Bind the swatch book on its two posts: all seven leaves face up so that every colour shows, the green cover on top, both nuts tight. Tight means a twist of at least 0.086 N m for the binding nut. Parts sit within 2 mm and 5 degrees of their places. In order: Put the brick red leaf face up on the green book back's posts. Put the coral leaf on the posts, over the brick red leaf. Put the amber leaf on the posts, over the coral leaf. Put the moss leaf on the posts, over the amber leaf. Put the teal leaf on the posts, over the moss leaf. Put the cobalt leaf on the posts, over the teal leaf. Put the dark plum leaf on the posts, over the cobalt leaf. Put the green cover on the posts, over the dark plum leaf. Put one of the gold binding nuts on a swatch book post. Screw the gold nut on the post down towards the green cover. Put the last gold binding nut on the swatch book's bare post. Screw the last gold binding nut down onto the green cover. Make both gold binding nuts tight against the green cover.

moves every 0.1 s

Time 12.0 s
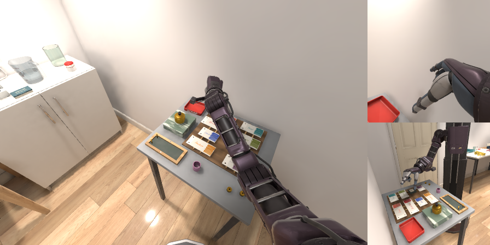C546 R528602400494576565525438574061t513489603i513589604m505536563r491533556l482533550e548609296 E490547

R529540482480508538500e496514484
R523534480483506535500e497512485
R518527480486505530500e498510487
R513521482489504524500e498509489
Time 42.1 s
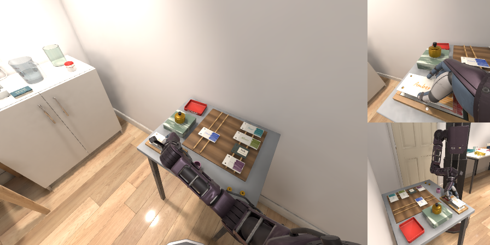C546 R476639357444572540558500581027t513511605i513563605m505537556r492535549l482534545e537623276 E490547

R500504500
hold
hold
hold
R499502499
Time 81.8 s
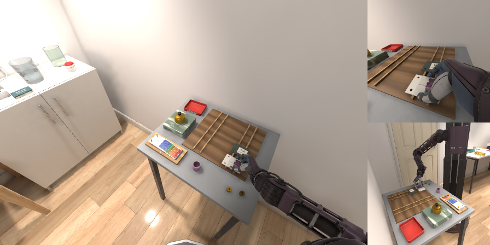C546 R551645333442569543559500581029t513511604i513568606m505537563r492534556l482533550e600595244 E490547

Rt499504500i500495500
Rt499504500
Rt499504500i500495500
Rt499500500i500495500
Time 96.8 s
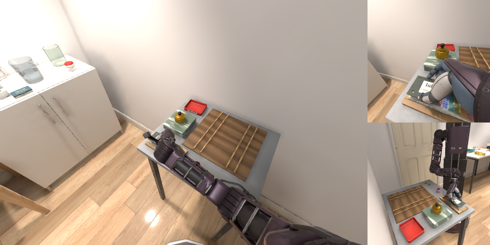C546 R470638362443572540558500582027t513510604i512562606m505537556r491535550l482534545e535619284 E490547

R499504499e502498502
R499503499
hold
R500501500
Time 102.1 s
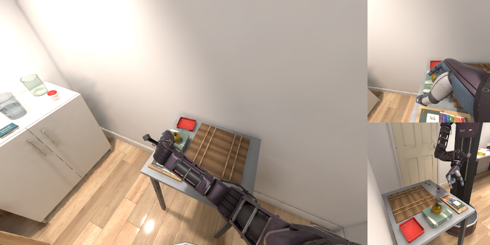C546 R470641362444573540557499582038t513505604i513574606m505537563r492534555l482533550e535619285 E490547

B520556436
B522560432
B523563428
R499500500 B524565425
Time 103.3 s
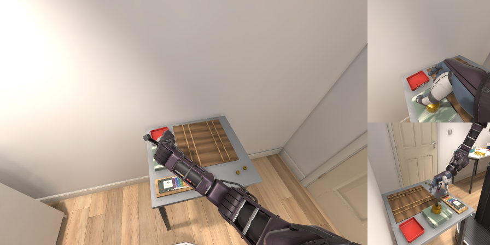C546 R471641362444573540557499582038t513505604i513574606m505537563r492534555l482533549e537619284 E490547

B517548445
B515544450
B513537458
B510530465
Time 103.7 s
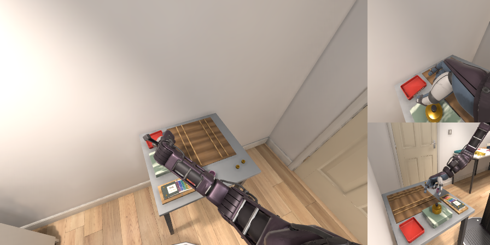C546 R471641362444573540557499582038t513505604i513574606m505537563r492534555l482533550e536619284 E490547

B508524473
B505517481
B503509490
hold
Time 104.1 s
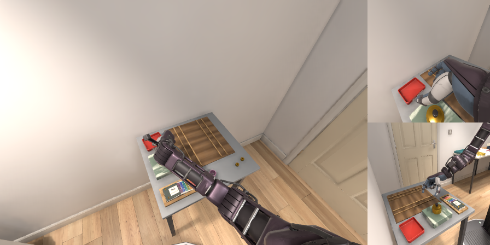C546 R471641362444573540557499582038t513505604i513574606m505537563r492534555l482533549e536619284 E490547

hold
hold
hold
hold
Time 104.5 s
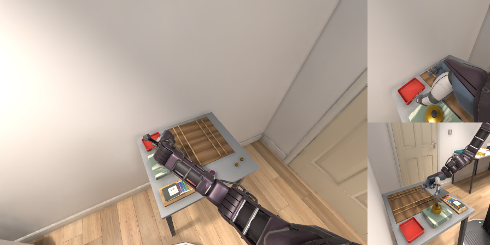C546 R470641362444573540557499582038t513505604i513574606m505537563r492534555l482533550e535619284 E490547

E499501
E488515
E469537
E453555
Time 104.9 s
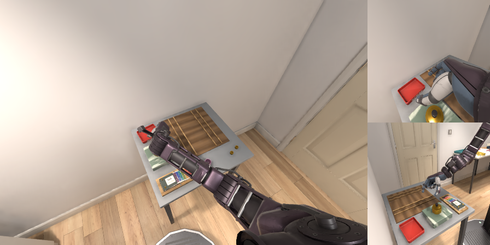C550 R464640361443573537554499584038t513505604i513574606m505537563r492534555l482533549e532618286 E488550

E454554
hold
hold
hold
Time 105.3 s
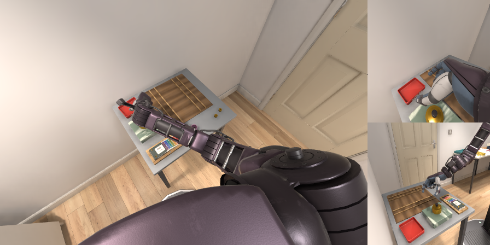C560 R445638357437573528540499592038t513505604i513574606m505537563r492534555l482533550e524616294 E479560

hold
hold
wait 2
R508502501500500499500t500509500i500492500
R519504504499499498500t500512500i500490500
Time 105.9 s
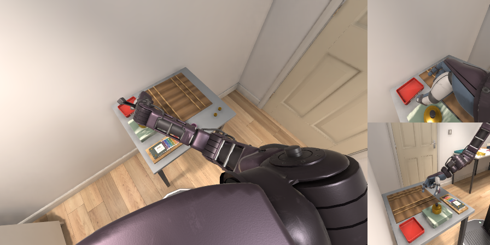C560 R447638358438574527539499592033t513508605i513571606m505537563r492534555l482533550e525616294 E478561

R531507506498498496500t500511500i500490500
R538508508498497495500t500501500i500499500
R536508508498496494500t500506499i500494499m500500499r500500499e533495508
R530506506498496494500t500498500i500497500m499500500r500500501e527493508
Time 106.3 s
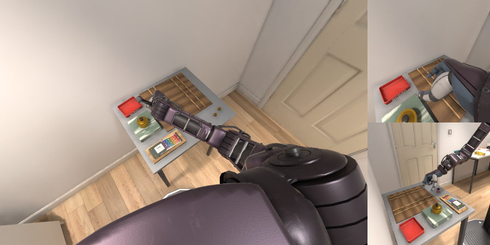C560 R462642361443579522535499594021t513516604i513563605m505537562r492534555l482533549e537615296 E478561

R526505505498497494500t500504500i500492499m500500499r500500499l501500500e523493506
R525506505498497495500t500499500i500499500m500500501r500500501e521494505
R526506506498497495500t500501500e522493505
R527506506498497494500i500502500m500500501l500499501
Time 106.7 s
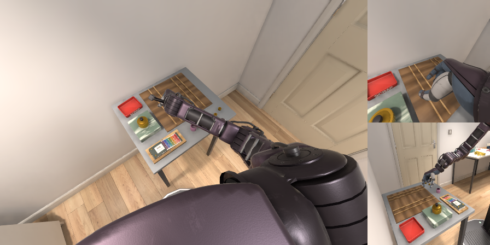C560 R474645363448584517530499595019t513517604i513561605m505537563r492534555l482533550e547612298 E478561

R526506505498497494500
R526506505498497494500
R526505506499497494500
R526505506499497494500
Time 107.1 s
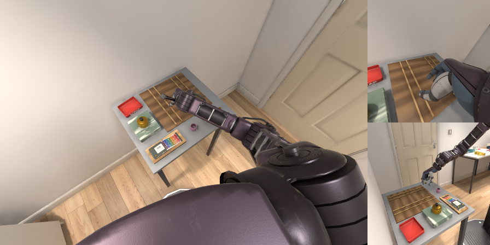C560 R486647366455588513526499597020t513517604i513561605m505537563r492534556l482532550e555609299 E478561

R526506505499497495500
R526506505499497495500
R526506505498498494500e518488504
R526506505498498494500
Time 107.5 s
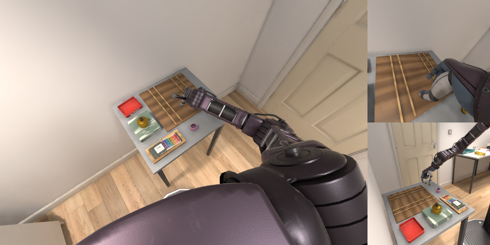C560 R498650368462592509522500598020t513517604i513561605m505537563r492534556l482532550e563605300 E478561

R526506506499497494500
R525506506499497494500
R526506505499497494500
R526505505499497495500
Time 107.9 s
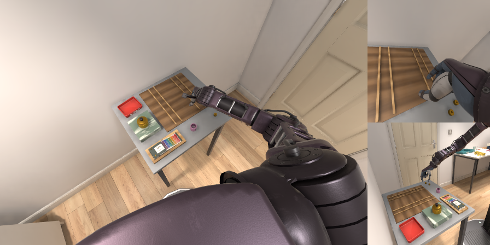C560 R509653370469595506517500598020t513517604i513561605m505537563r492534556l482532550e569600300 E478561

R527505505499497494500
R526505506499497494500
R526506506499497494500
R525506505499497494500
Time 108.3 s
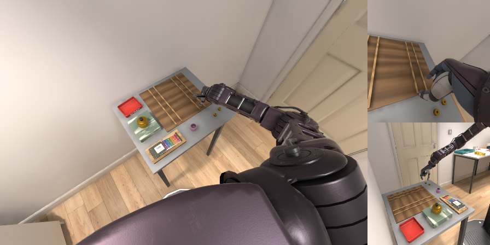C560 R521656373478597503513500599020t513517604i513561605m505537563r492534556l482532550e573597301 E478561

R525506505500497494500
R528506505500497494500
R537509507499496492500e510487503
R545512510499495490500
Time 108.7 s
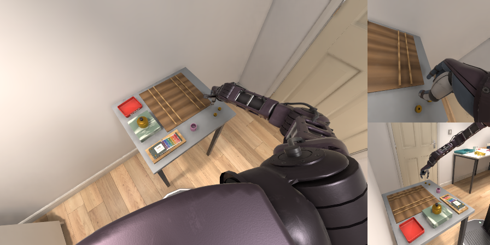C560 R536660376488599501507500600020t513517604i513561605m505537563r492534556l482532550e577592301 E478561

R539518508500495490500
R528523505500496491500
R514522502500497494500
R505516501500498497500
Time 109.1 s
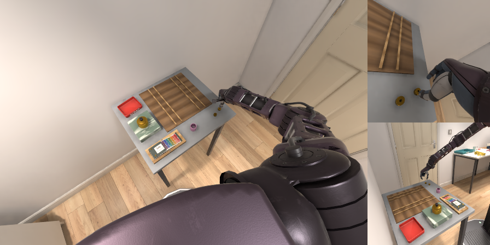C560 R547669378499600500501500600020t513517604i513561605m505537563r492534556l482532550e576593302 E478561

R501509500500499498500
R499503499
hold
hold
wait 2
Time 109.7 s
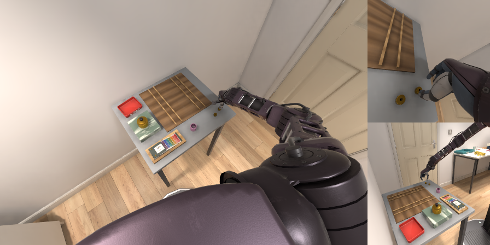C560 R547671378500600500501500600020t513517604i513561605m505537563r492534556l482532550e575594302 E478561

R501505497
R502511495
R502513495
R501512496t500505500i500496500
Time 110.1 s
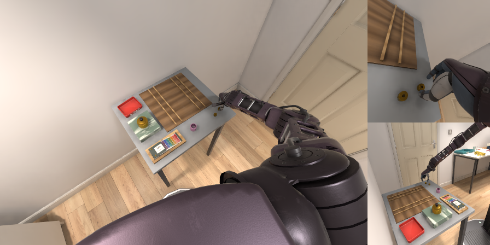C560 R548674377500600500501500600020t513517604i513561605m505537563r492534556l482532550e574596301 E478561

R500509497
R499506499t500505500i500496500
R499503500t500504500i500496500
R499501500t500504500i500496500
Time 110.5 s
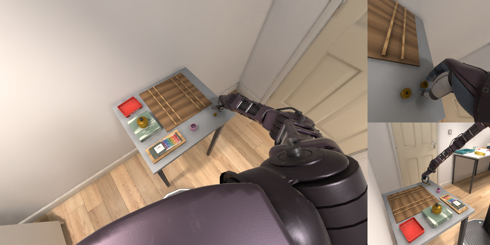C560 R548678376500600500501500600012t513522604i513557605m505537563r492534556l482532550e572597301 E478561

R499500499t500504500i500496500
Rt500504500i500495500
Rt500504500i500495500
Rt499504500i500495500
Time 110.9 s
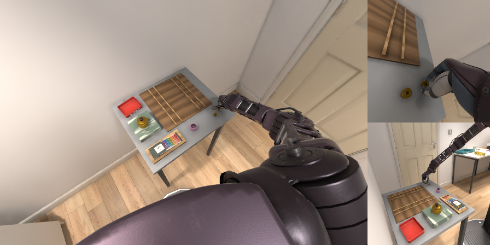C560 R548678376500600500501500600006t513526605i513553606m505537563r492534556l482532550e572597301 E478561

Rt500503499i500497499m500500499l500500499
Rt501508497i501493497m500500498r500500498l501501498
Rt502510496i502490496m500500497
Rr500500497l501500498
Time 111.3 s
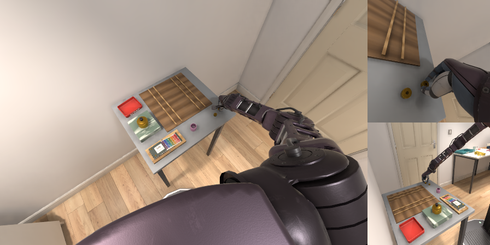C560 R548678376500600500501500600005t513527604i513551605m505537561r492534554l482533549e572597301 E478561

Rt501510497m500500497l500500498
Rm500500497r500500498
Rr500500498l500500498
R500498499m500500497r500500498
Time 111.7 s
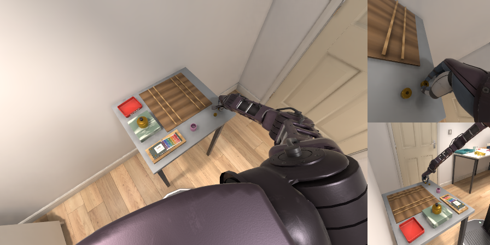C560 R548678376500600500501500600005t513527604i513551605m505537558r492534552l482533547e572597301 E478561

R500489499500498500500
R499479499500495500500m500500497r500500498l500501498
R494469496500489500500
R488463492500481500500
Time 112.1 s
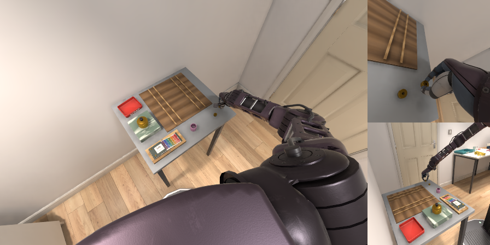C560 R548672376500600500495500600005t513527604i513551605m505537555r492534550l482534545e577592301 E478561

R476472484500474500500m500501498r500501498l500501498
R465486477500469500500
R459495473499467500500
R459499473499467500500e498488511
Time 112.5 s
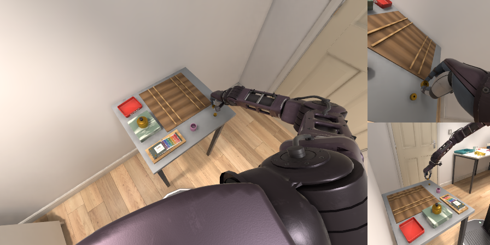C560 R534662368501600500451500587005t513527604i513551605m505538553r492535548l482535543e582585302 E478561

R459500472500466501500r500501499
R459499472500466501500
R458499473499467500500
R457499473499467500500
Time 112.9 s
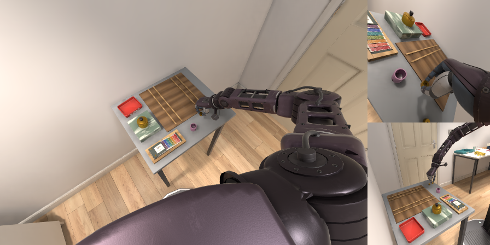C560 R517662356500600500416500554005t513527604i513551605m505538553r492535547l482535543e579582308 E478561

R457499472500466500500
R458499472500466501500
R459499472500467501500
R459500473500467500500
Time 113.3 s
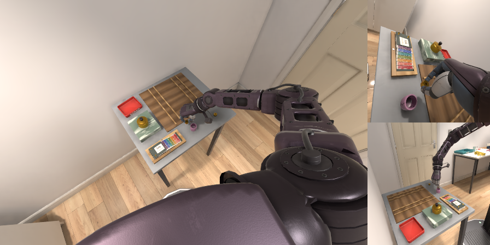C560 R499662345500600500400500507005t513527604i513551605m505538553r492535547l482535543e570585313 E478561

R459500473500467500500t502510497r499501500
R458499473500466500500
R459499473500467500500e459507511
R459500472500467500500e455506510
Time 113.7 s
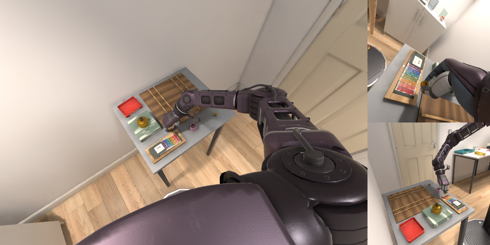C560 R482662333500600500409500458005t513527604i513551605m505538553r491536547l482535543e554590318 E478561

R460500473500467500500e452506507
R460500473500468500500e448505504
R462500475500472500500
R465502477500476500500
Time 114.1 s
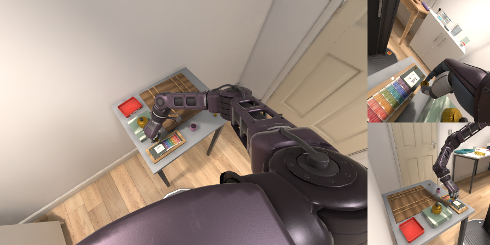C560 R465663323500600500438499422005t513527604i513551605m505538553r491536547l482535543e533592320 E478561

R476506483500483500500
R487508490501491500500
R495506495501496500500
hold
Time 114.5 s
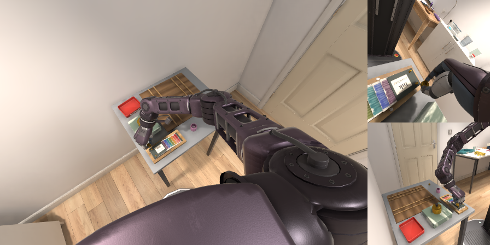C560 R458665318500600500453500412005t513527604i513551605m505538553r491536547l482535543e522594318 E478561

R499500499
hold
hold
R501501498
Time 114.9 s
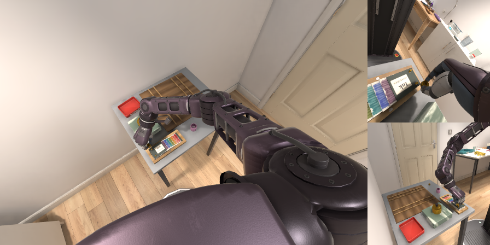C560 R458665318500600500453500412005t513527604i513551605m505538553r491536547l482535543e521594317 E478561

R503502496
R504502496
R503502496
R503503496
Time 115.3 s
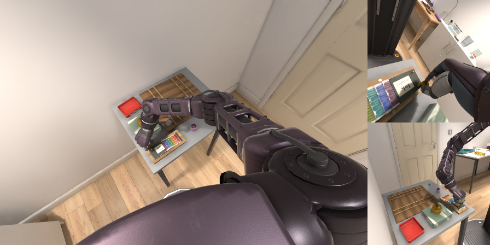C560 R459667317500600500453500412005t513527604i513551605m505538553r491536547l482535543e523595317 E478561

R502504496
R501504497
R500503498
R500503499
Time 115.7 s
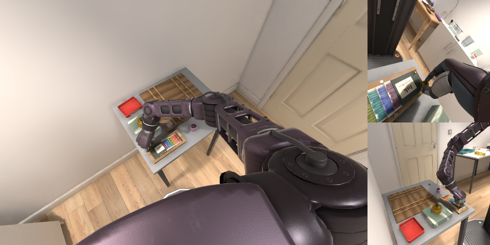C560 R460668316500600500453500412005t513527604i513551605m505538553r491536547l482535543e523596317 E478561

R500503499
R499503499
R499503499
R499502499
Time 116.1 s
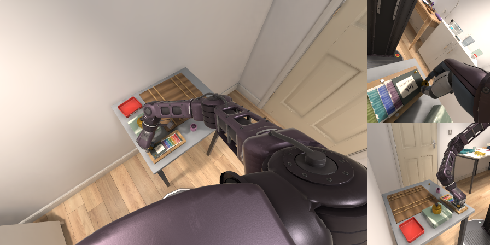C560 R460670316500600500453500412005t513527604i513551605m505538553r491536547l482535543e523596316 E478561

R499502499
hold
hold
R500500499500501500500
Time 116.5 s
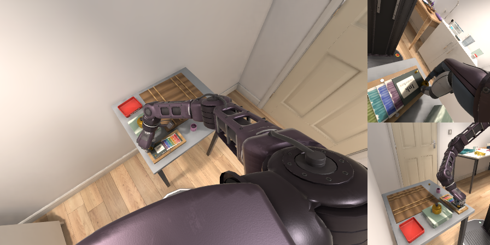C560 R460670316500600500452500412005t513527604i513551605m505538553r491536547l482535543e522597316 E478561

R500500499500506500500t502509498
R500500500500512500500t502508498i501492498
R500500500500515500500i501493498
R500500499500516500500t501507498
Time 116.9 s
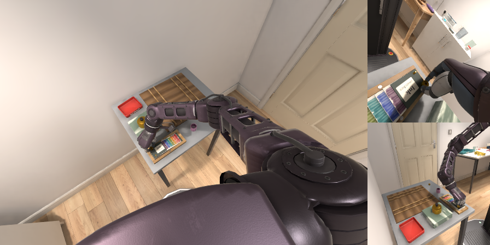C560 R460670316500600500438500422005t514527604i513552605m505538553r491536547l482535543e527597316 E478561

R500500499500515500500m500500501l500500501e514499502
R500500499500517499500i500493498
R500500500500528499500r500499501
R500501500501539499500t502506499
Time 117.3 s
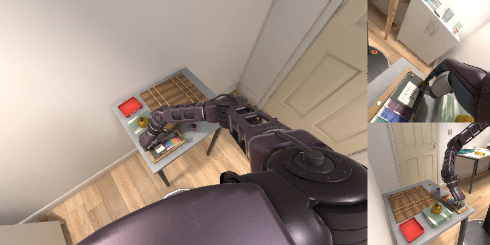C560 R460670316501600500414501448005t513527604i513552605m506538554r491536548l481535544e534597316 E478561

R500501499501544500500e530508492
R500500498500546501500e529521479
R500500498500546501500
R499501499500546500500
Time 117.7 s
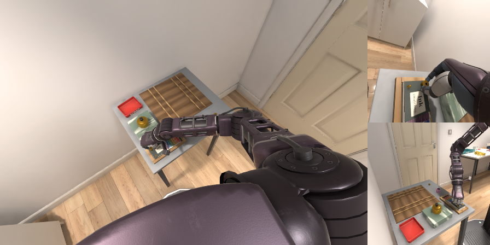C560 R460670316500600499401500513005t513527604i513552605m506538554r491535548l481535544e545604308 E478561

R499501500501548500500
R500500500501547500500
R500500500501547499500
R500501500500544499500t501505499i501495499m500500501
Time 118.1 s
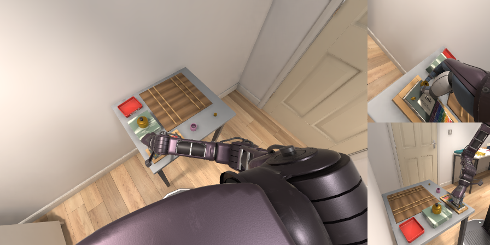C560 R460670316499600499431500572006t514526605i513552605m506538554r491535548l481535544e544618289 E478561

R500501500500529499500t500502500i500498500
R500501499501512499500t500499500i500501500m500500499
Rt500497500i500503500m500500499
Rt501495500i500504500
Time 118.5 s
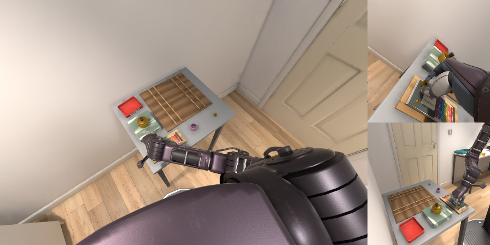C560 R460670316500600500445500584009t513524605i513554605m506538553r491535548l481535544e539622281 E478561

Rt500496500
Rm500500502r500500502l500500501
R499500499500497500500i500501500m500500505r500500503l500499503
R499500500500481500500i500501500r500499503l500500503
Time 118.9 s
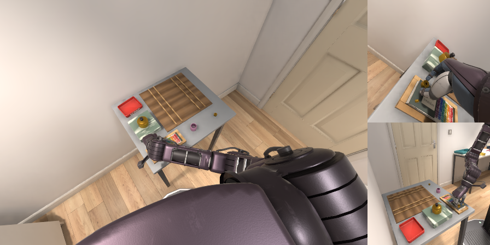C560 R460670316500600500441500580013t513521605i513557606m506538556r491535550l481534545e540622282 E478561

R499500500500463500500t499500500m500500503r500500503l501499504e520481537
R500500500499455500500m500498504l501499503
R500500500499454500500m500499504r500500502
R500500500499453500500r500500502l501499502
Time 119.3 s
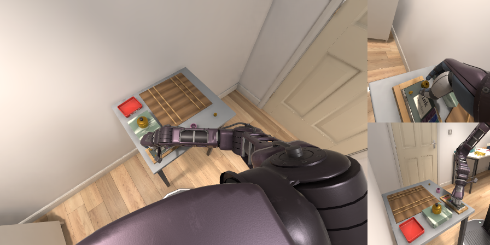C560 R459670316500600500404500528013t513521605i513557606m506536561r491535553l482533549e546612299 E478561

R500500500499454500500l500500501
R500499501499455500500r500500501l500500501
R500499502500455500500m500500501
R500499502500455500500r500499501
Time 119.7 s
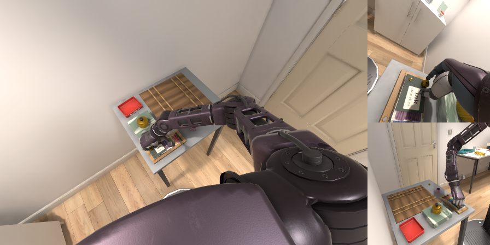C560 R460671316501600501408501462013t513521605i513557606m506536562r491535554l482533550e540597315 E478561

R499499499499454500500
R498498498499454501500
R498498498500456501500
R499499499500471500500
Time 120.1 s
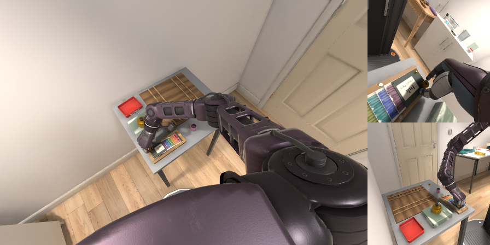C560 R460670316500600500448500414013t513521605i513557606m506536562r491534555l482533550e525596316 E478561

R499499499500489500500
hold
R500500499
Rt500506500i500494500
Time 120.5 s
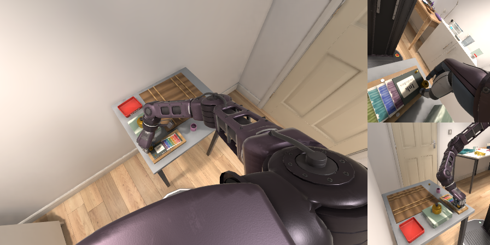C560 R460670316500600500452500412013t513521605i513557606m506536562r491534555l482533550e522596316 E478561

hold
R500500499500499499500t500506500i500494500
R500500499t500506500i500498500
R500500499500499500500t501504498i501494498
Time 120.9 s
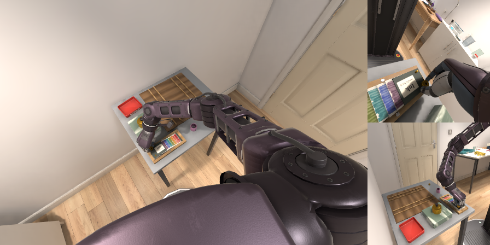C560 R460670316500600500453500412006t512526605i513553606m506536562r491534555l482533550e522596316 E478561

Rt501507498i501490497m500500498r500500498l501500498
R500500499500501500500m500500497
R499500500501517500500t501508498r500500497
R500500500501537500500m500500497l500500498
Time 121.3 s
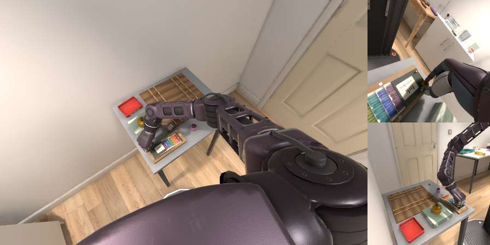C560 R460670316500600500439500421005t512526605i513552606m506537560r491534553l482533548e525596316 E478561

R501500500500546500500m500500497r500500498e539500503
R501500500500547500500
R500500499500546500500m500500497r500500498l501501498e532509490
R500500498500546500500e530526474
